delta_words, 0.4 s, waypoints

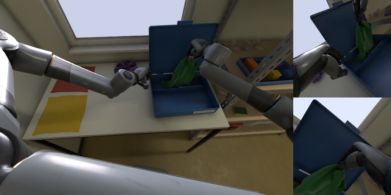R 236 436 581, -7 90 43, -6 -43 90, 0, tips 15 40 125, 24 48 124, 6 52 125, -13 47 121. L 8 527 460, 31 93 17, -26 26 -93, 24, tips 17 -27 124, 25 -67 125, 6 -67 124, -14 -67 121. Base. Head 10 56. Camera 1478, 0 83 56, 100 0 0

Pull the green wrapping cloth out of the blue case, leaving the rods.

R left 2 up 6 away 2 tipaway 1 open 1t506532486i499485494m500491495r500500500 L away 1 tipaway 0 close 1t500500500i500500500m500500500r500500500 B500500500 E498501
